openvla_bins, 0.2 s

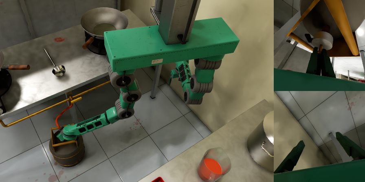R 319 -71 1997, -7 62 78, -96 18 -22, 104. L -525 293 1711, -47 15 87, -61 66 -44, 12. Base. Camera 1886, 7 -62 -78

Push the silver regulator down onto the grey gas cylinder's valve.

128 128 128 128 128 128 255 128 129 129 128 128 128 1 128 128 128
